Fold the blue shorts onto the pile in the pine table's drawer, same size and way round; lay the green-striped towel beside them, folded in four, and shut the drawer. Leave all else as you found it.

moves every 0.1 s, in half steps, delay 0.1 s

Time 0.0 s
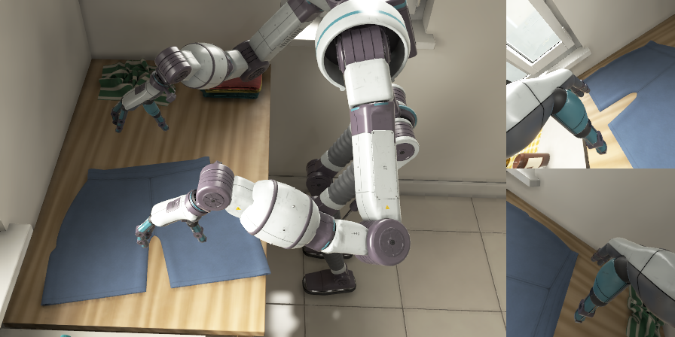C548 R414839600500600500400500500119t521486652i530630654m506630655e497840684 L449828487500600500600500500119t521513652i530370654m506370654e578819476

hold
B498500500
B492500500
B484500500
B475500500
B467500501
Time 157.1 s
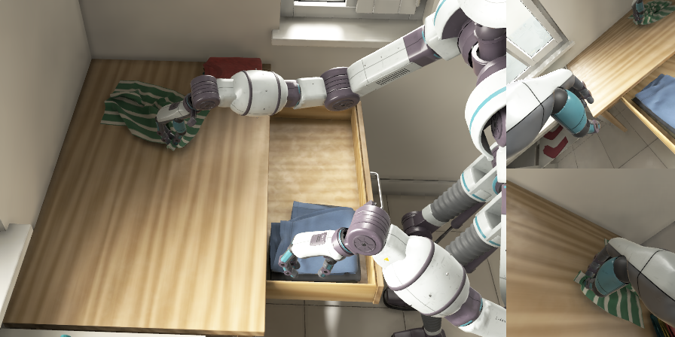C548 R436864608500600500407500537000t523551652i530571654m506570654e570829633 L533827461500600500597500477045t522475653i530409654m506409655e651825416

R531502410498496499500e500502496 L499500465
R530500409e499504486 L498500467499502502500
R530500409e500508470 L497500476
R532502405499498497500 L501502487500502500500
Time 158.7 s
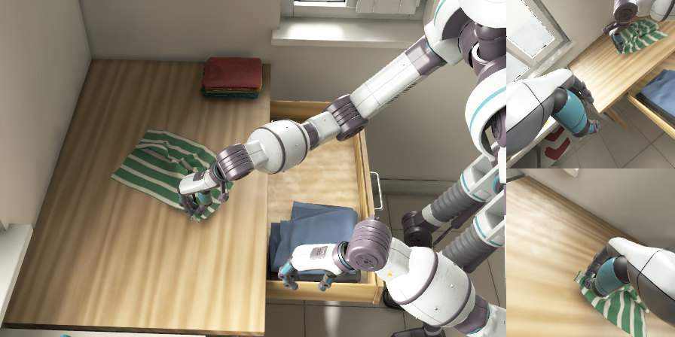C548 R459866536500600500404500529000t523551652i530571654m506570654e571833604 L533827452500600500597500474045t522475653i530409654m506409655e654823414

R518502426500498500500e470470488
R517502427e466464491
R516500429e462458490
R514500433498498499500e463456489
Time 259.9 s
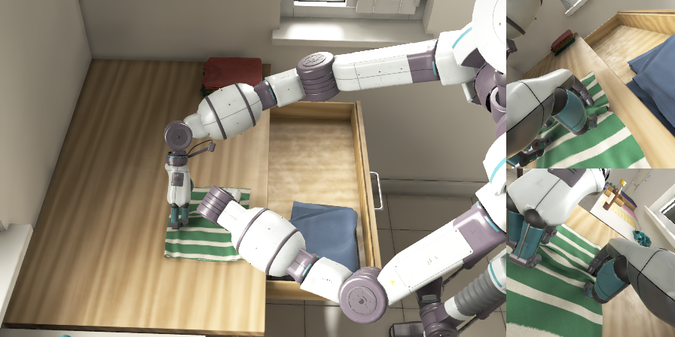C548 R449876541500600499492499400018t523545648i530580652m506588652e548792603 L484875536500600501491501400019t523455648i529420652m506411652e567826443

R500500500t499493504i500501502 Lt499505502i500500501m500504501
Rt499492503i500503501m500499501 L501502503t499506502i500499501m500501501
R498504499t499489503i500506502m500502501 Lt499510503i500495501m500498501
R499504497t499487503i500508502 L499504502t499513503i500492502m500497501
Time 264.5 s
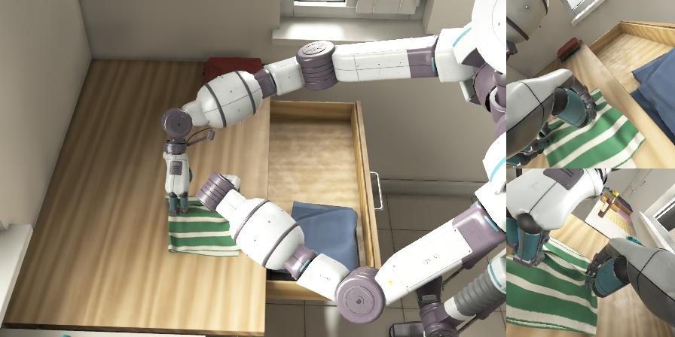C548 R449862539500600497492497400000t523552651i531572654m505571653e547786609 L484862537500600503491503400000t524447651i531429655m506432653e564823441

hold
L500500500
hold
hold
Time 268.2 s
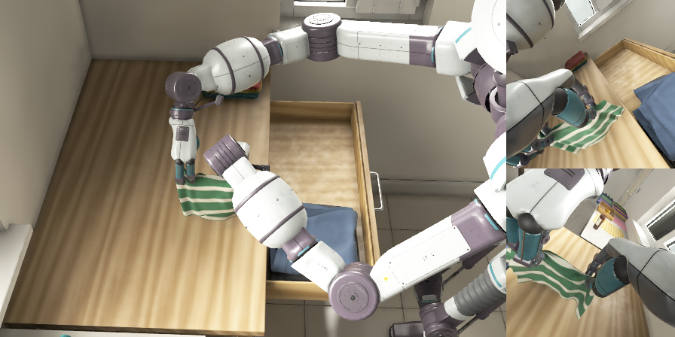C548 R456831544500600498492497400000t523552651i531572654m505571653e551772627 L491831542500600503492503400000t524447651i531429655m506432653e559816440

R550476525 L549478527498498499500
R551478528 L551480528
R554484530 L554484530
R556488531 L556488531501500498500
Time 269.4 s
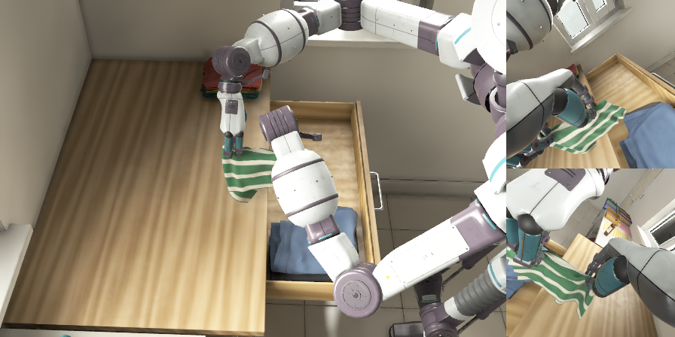C548 R489824562499600498493497400000t523552651i531572654m505571653e576768658 L524824560500600503493503400000t524447651i531429655m506432653e564824445

R560508533e553492541 L561508534
R560508533e552490538 L560510536
R560512533e553490536 L559512535
R560516533e554494534 L558514532
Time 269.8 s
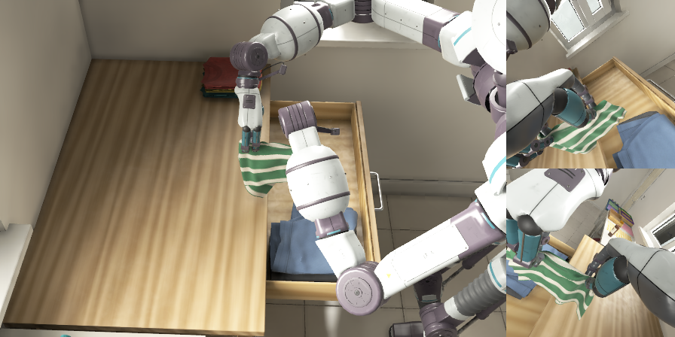C548 R501825569499600497493497400000t523552651i531572654m505571653e586767666 L537826567500600503493503400000t524447651i531429655m506432653e567827449

R555516533e552492533 L558516532500498500500
R553516532500498500500 L555518533
R553520529 L553518532
R550520530 L550520530
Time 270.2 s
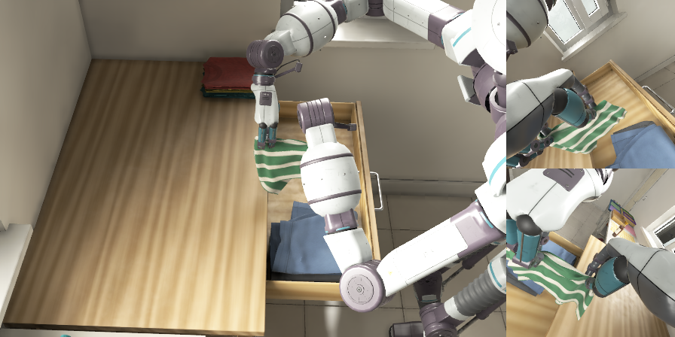C548 R513829575500600497493497400000t523552651i531572654m505571653e597765673 L548829574500600502494502400000t524447651i531429655m506432653e570832453

R548524529 L549524527
R546526528 L545526527
R544528524 L543528526
R538530523 L539530524
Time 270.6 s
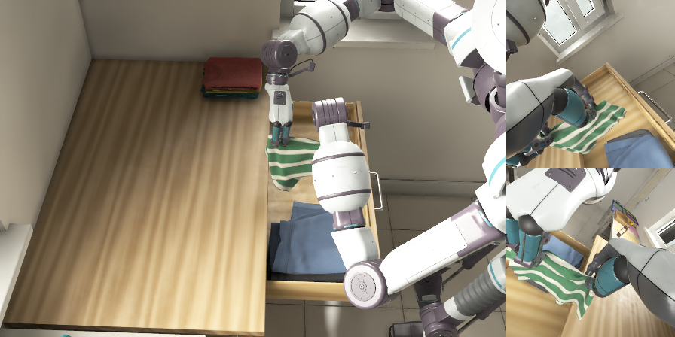C548 R523833581499600498494497400000t523552651i531572654m505571653e607764678 L558833579500600502494502400000t524447651i531429655m506432653e574835457

R533532523 L536532522
R531534519 L531534519
R525534516 L526536519
R520534513 L521534516
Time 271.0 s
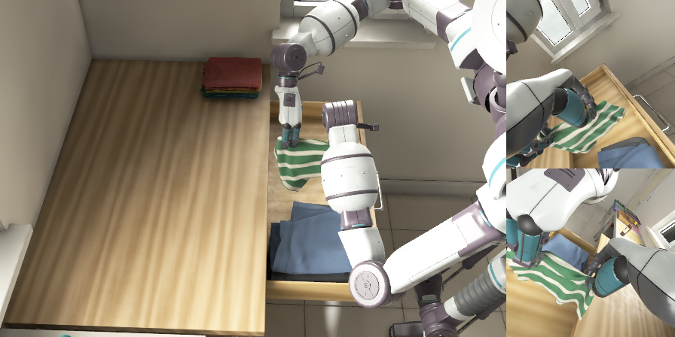C548 R530840586499600497494497400000t523552651i531572654m505571653e614764681 L565840584500600502494502400000t524447651i531429655m506432653e578839459

R514534512500498500500 L516534513500498500500
R510534510 L511534509
R507532508 L508532507
R506528506e498500499 L504526505
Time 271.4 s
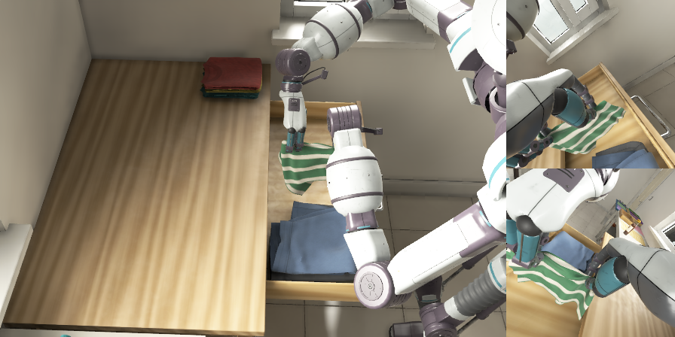C548 R533846588499600497495497400000t523552651i531572654m505571653e617764681 L569847587500600502495502400000t524447651i531429655m506432653e582842460

R503516504 L504518502
hold
hold
hold
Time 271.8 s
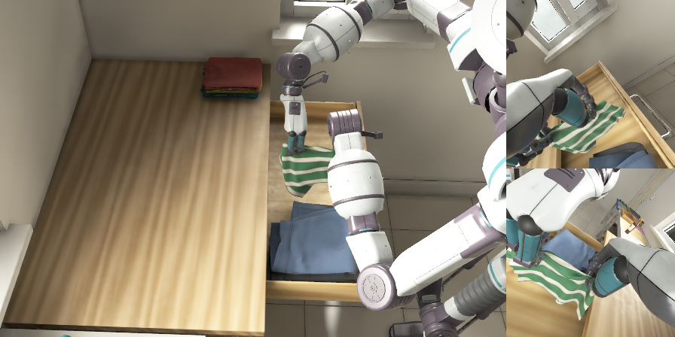C548 R534850589499600497495497400000t523552651i531572654m505571653e617764681 L569850587500600502495502400000t524447651i531429655m506432653e584843459

hold
hold
hold
hold
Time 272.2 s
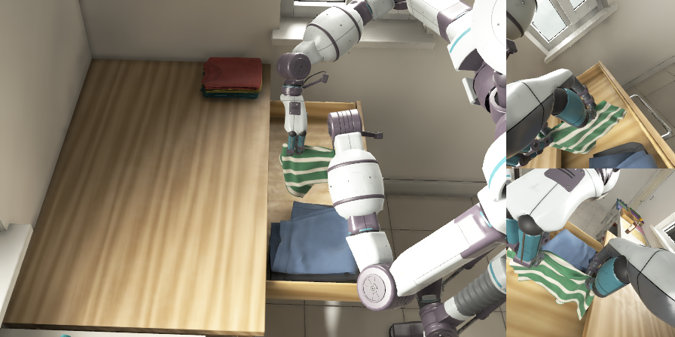C548 R534850589499600497495497400000t523552651i531572654m505571653e617764681 L569850587500600502495502400000t524447651i531429655m506432653e584843459

hold
hold
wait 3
R502502505503500499500 L501502507503500499500
R499506513 L500504516504500500500
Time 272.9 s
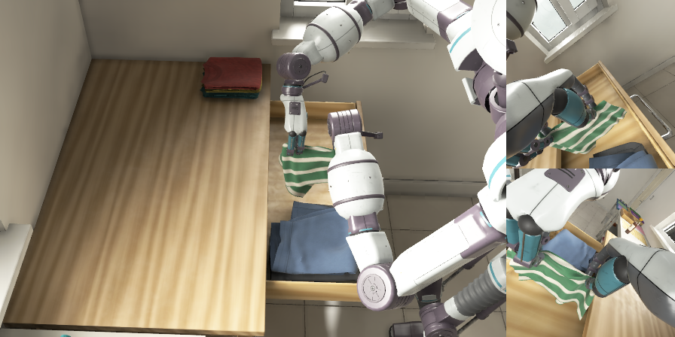C548 R534850589500600497495497400000t523552651i531572654m505571653e617764681 L569850587500600502495502400000t524447651i531429655m506432653e584843459

R500508521505500498500 L500508521504500500500
R500508525507500499500 L500508525507500499500
R501508528507500499500 L501510528507500499500
R501508530507500499500 L500510530507500499500
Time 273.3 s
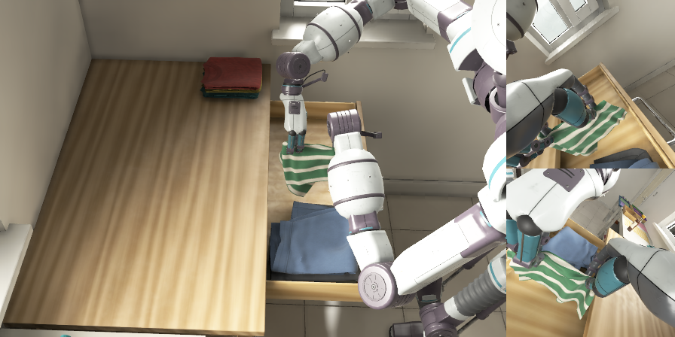C548 R534852593500600501495501400000t523552651i531572654m505571653e618764682 L569852592500600506495506400000t524447651i531429655m506432653e585844461

R501510535509500500500 L501510535509500500500
R500510537510500499500 L500510537510500499500
R501512539510500499500 L503512540512500500500
R501510544510500499500 L502512542511498501500
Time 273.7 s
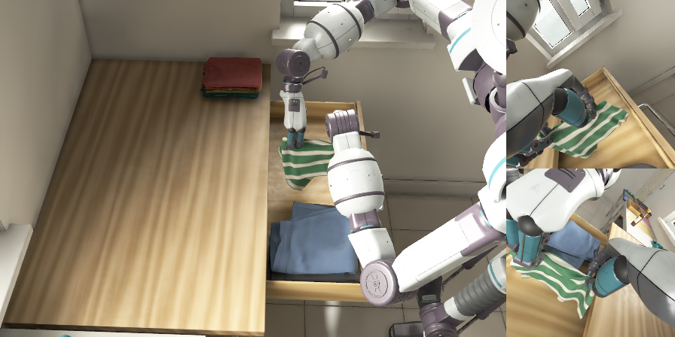C548 R534854600500600507495507400000t523551651i531572654m505571653e619763682 L569854599501599512494512401000t524447651i531429655m506432653e587845464

R502512547512500500500 L502514547511498501500
R501510548512500500500 L501510548512500500500
R502512551512500500500 L502512549512500500500
R502510551512500500500 L502512549512500500500
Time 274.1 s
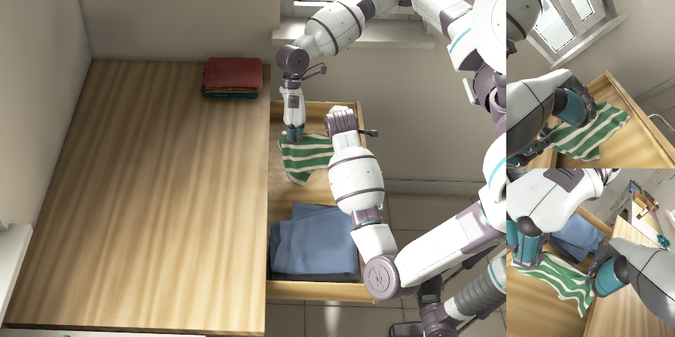C548 R534856609501599514495514401000t523551651i531572654m505571653e621762683 L570856608501598519495519402000t524447651i531429655m506432653e590847469

R502510551512500500500 L503510552512500500500e496494523
R502510551510500499500 L501510553512500500500e476480514
R502510551510500499500 L502510551511500501500e464474512
R502510551510500499500 L502510549510500499500e464474512
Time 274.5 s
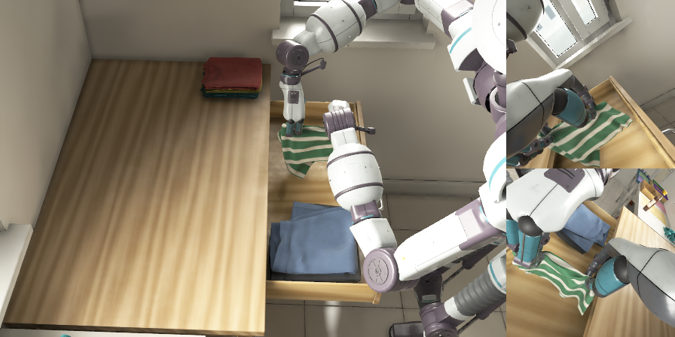C548 R535858620501598521495521402000t523551651i531572654m505571653e624761684 L570858619501597526495526404000t524447651i531429655m506432653e589846474

R502510551509500500500 L501508548510500499500e463474514
R501506548509500500500 L499506547509500500500e463472514
R504508543509500500500 L504508543509500500500e464472515
R501506539509500500500 L504506539509500500500e465472513
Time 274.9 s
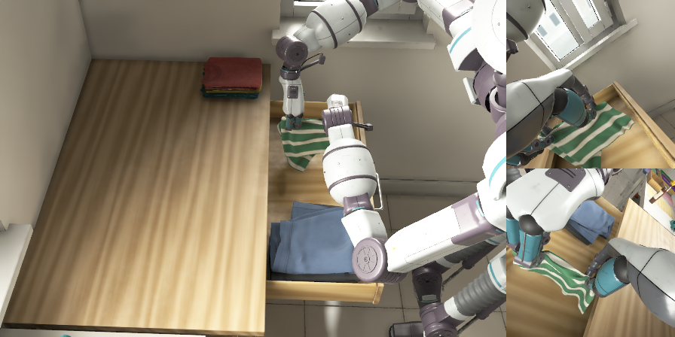C548 R535860630502596527495527404000t523551651i531572654m505570653e626760684 L570860629502595532495532405000t524447651i531429655m506432653e581840477

R501504535507500499500 L501506535507500499500e472474514
R501504528505500498500 L501504528505500498500e481482514
R500502516 L499502518e491490509
R501502507 Le499498502
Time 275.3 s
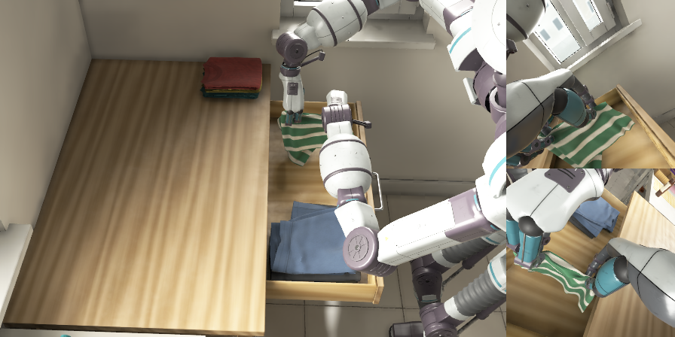C548 R535861638502595531495531405000t523551651i531572654m505570653e627759685 L570861637502593536495536407000t524447651i531429655m506432653e576835481

L500500500502500501500
hold
hold
hold
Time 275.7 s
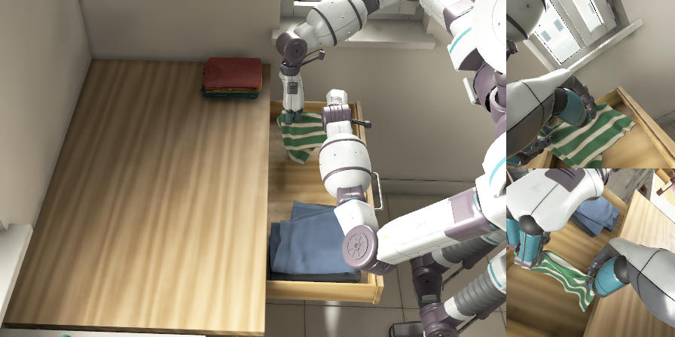C548 R535861639502595532495532405000t523551651i531572654m505570653e627759685 L571861637502593537495537407000t524447651i531429655m506432653e576835481

hold
hold
hold
hold
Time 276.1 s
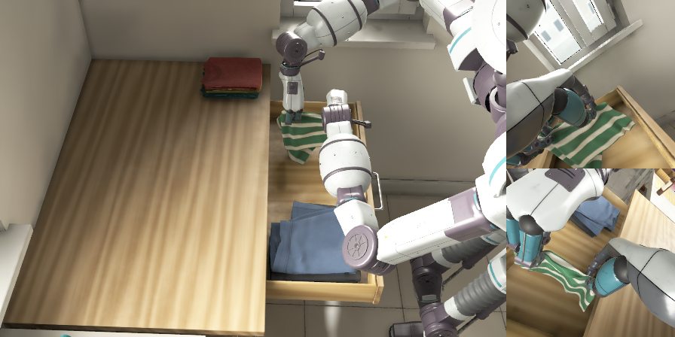C548 R535861639502595532495532405000t523551651i531572654m505570653e627759685 L571861637502593537495537407000t524447651i531429655m506432653e576835481

hold
hold
hold
hold
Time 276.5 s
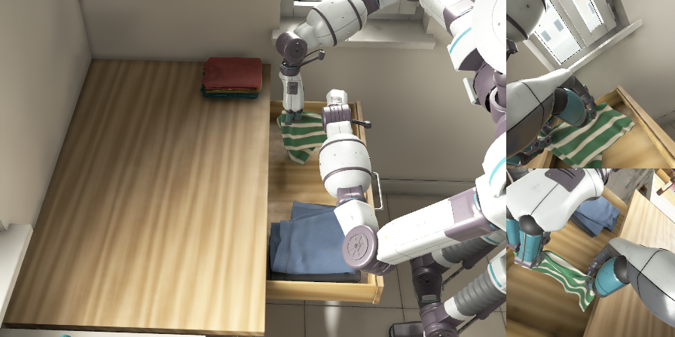C548 R535861638502595532495532405000t523551651i531572654m505570653e627759685 L571861637502593537495537407000t524447651i531429655m506432653e576835481

hold
R500486496499500502500 L499486497498500499500e477480496
R499472493497500501500 L499472493e455462494
R499460490496500500500 L499458490497500501500e443446491
R501460487496498500500 L502460488496500500500e443444491
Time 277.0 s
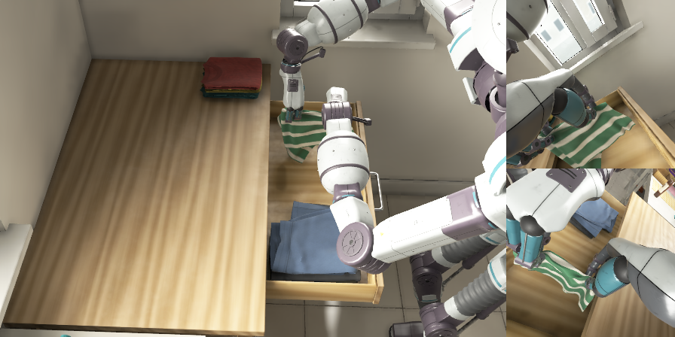C548 R535857638501595530495530405000t523551651i531572654m505570653e628758685 L570858636502593536495536407000t524447651i531429655m506432653e571831480

R501456487496498500500 L500454488494500499500e441438495
R503456486496500500500 L502452488494500499500e444438494
R500452484494500499500 L502450485493500501500e455446495
R500450479493500501500 L501448482e456444492
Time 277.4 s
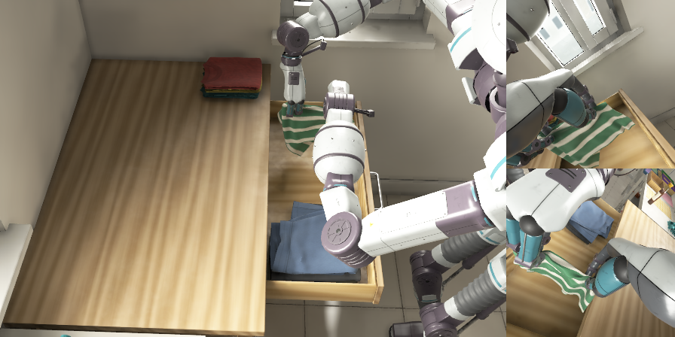C548 R535849635501596527495527404000t523551651i531572654m505570653e630756686 L571849634502595532495532405000t524447651i531429655m506432653e560820478

R499450477493500501500 L499450477494500499500e454436488
R499452472493500501500 L498450471494500499500e458440486
R499452465494500499500 L499452465491500500500
R499456461494500499500 L499456461491500500500
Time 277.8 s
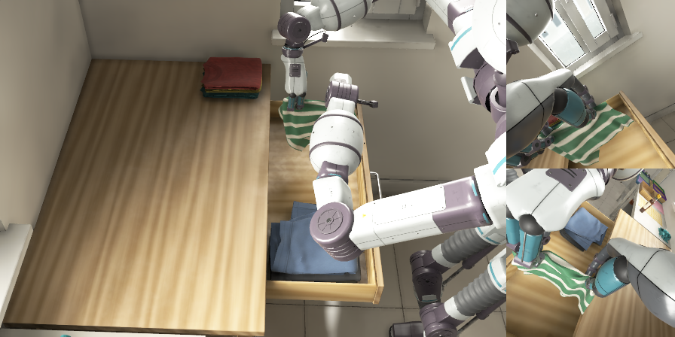C548 R535839629501597523495523403000t523551651i531572654m505570653e631753686 L571839628501596528496528404000t524447651i531429655m506432653e552808476

R498456453491500500500 L499454456493502501500
R497460448491500500500 L498460449493502501500
R496462441491500500500 L496464441491500500500
R497468435491498500500 L498466437491500500500
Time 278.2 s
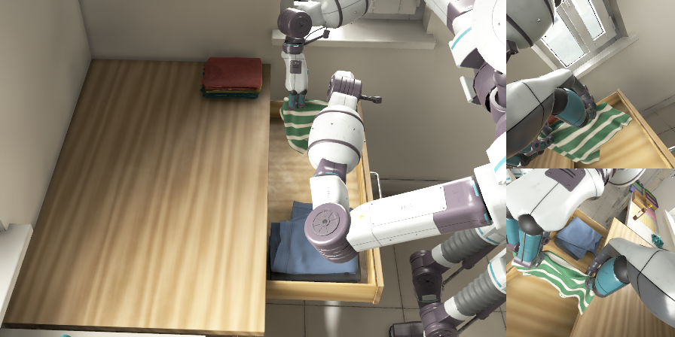C548 R535830620501598517495517402000t523551651i531572654m505570653e630753686 L570830619501597523495523403000t524447651i531429655m506432653e547802470

R497472430491500500500 L496468432491500500500
R498474426490500501500e472500493 L499472427489500499500
R498476421490500501500 L498478421489500499500e484466441
R500476418490500501500 L500478418489500499500
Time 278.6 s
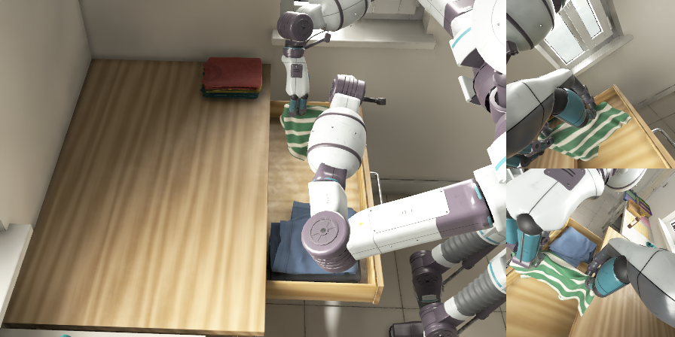C548 R535825605501599511496511401000t523551651i531572654m505571653e625754685 L570825604501599517496517402000t524447651i531429655m506432653e544797460

R501480416491500500500 L499480415490500501500
R501484411491498500500 L503484412490500501500i498521491
R501486411490498501500 L501486411489500499500e508494431
R502486410488500500500 L501486411489500499500
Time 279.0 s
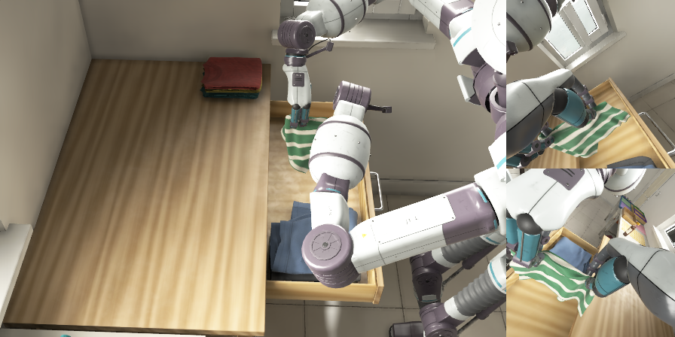C548 R535821587500600506496506400000t523552651i531572654m505571653e618756683 L570821587500599511496511401000t524447651i531429655m506432653e543791447

R499490410488500500500 L501490411489500499500
R498492412490500501500 L500490413488500500500
R493496414490500501500 L494492416488500500500
R488500418488500500500 L487492420488500500500
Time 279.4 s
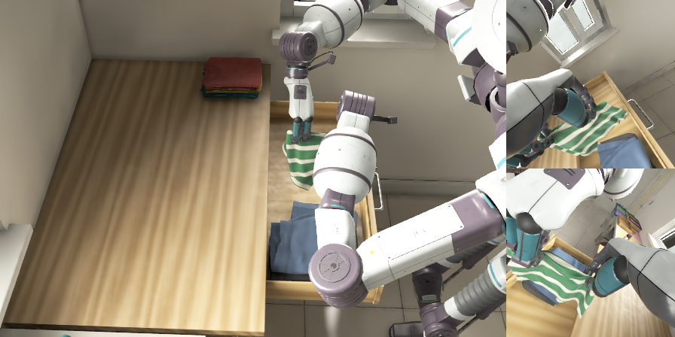C548 R535819569500600499496499400000t523552651i531572654m505571653e609760679 L570818568500600504496504400000t523447651i530429655m506432653e545789432

R481506423488500500500 L481494423489500499500
R475510429490500501500e447522471 L473496428489500499500
R465512435490500501500e447520468 L465500435489500499500
R457514442490498501500 L457504442489500499500
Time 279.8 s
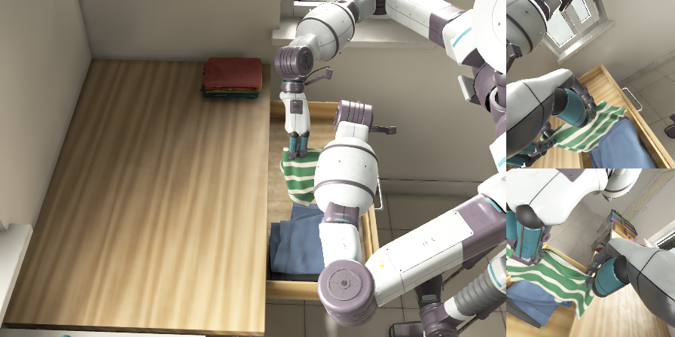C548 R531820554500600492496492400000t523552651i531572654m505571653e598765674 L566817553500600498496498400000t523447651i530429655m506432653e548784419

R448518449490498501500 L446506449488498500500
R440522456490500501500 L440510456490498501500
R433522463490500501500 L433510463491500500500e504476477
R431522469490500501500 L428512469491500500500
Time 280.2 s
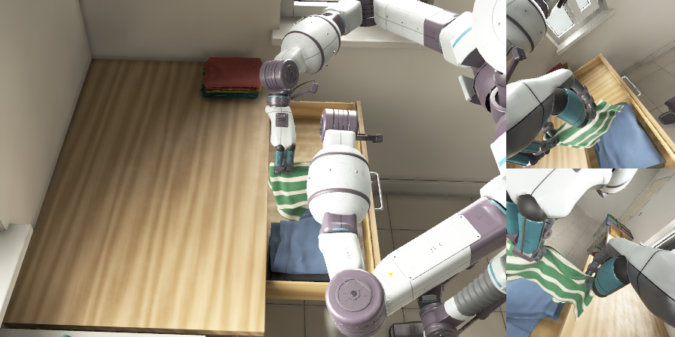C548 R520823543500599486497486401000t523552651i531572654m505571653e588770666 L555819542500600491497491400000t523447651i530429655m506432653e550780410

R429524475493500501500e460524464 L424512476491500500500
R427526480493500501500e459522462 L427514480493500501500
R426524484e459518462 L426514484
R432526487e462518461 L427514487
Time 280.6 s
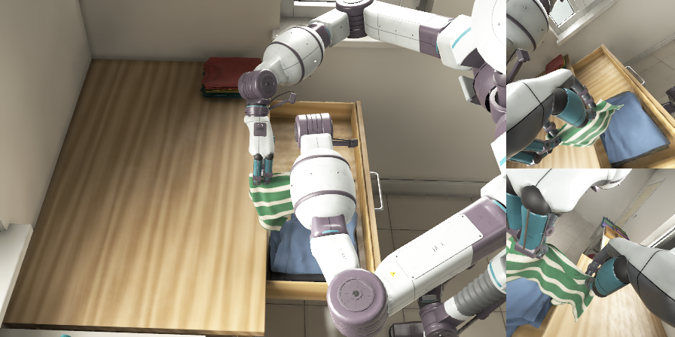C548 R505828538500598480497480402000t523552651i531572654m505571653e579776658 L540821537500599486496486401000t523447651i530429655m506432653e550776408

R434522491 L430514491499498502500
R437522495 L435512494
R439522498 L439514498
R443522500 L441512499
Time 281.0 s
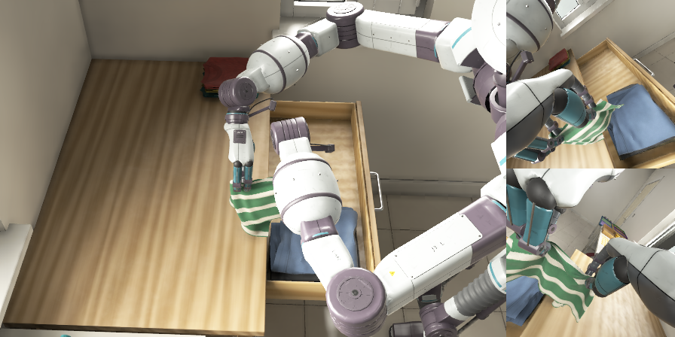C548 R492833536500598480497480402000t523552651i531572654m505571653e571779650 L526824536500599485497485401000t523447651i530429655m506432653e550776408

R444518501 L442512502
R448520503e473504469 L446510502
R450518504 L450510504
R452516503 L452508503e491494516
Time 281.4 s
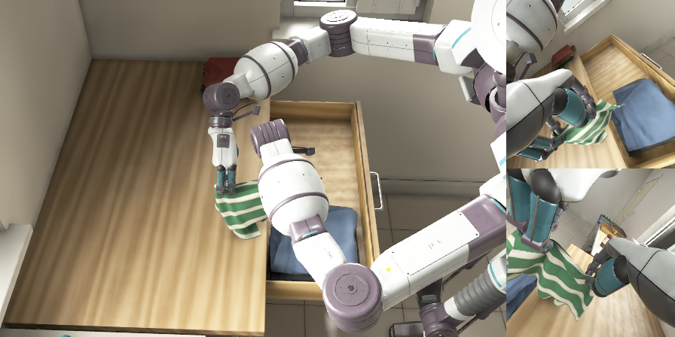C548 R481837536500598480497480402000t523552651i531572654m505571653e566782643 L515827536500599485497485401000t523447651i530429655m506432653e549777412

R458516502 L457510504
R462516502501500503500 L460508503
R466514504i498480492 L463508505
R469510503 L468506505
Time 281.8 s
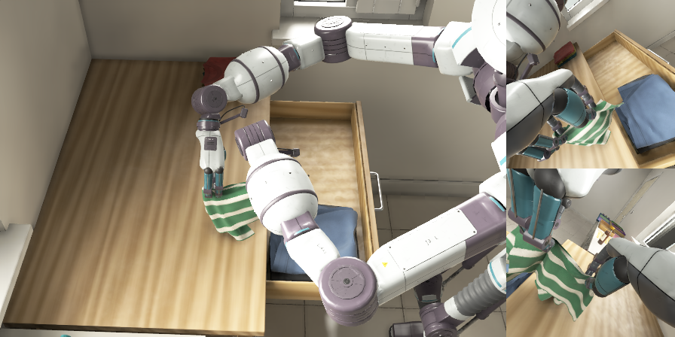C548 R473840537500598480498480402000t523552651i531572654m505571653e562783637 L506829537500599485497485401000t523447651i530429655m506432653e547777415

R480506503 L480502503
hold
Rt503525489
hold
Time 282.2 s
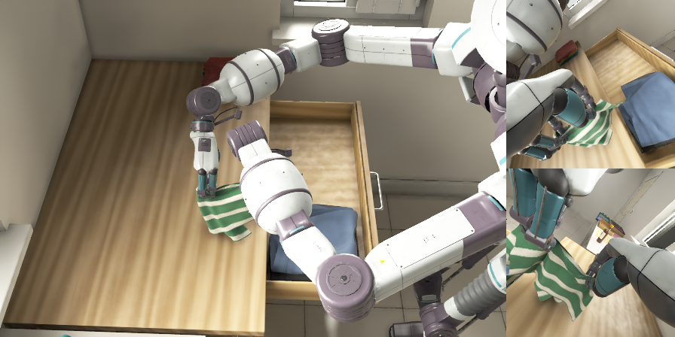C548 R469842537499598480498480402000t522552651i529572654m505571653e560784634 L502829537500599485497485401000t523447651i530429655m506432653e546777418

hold
hold
hold
L500500500
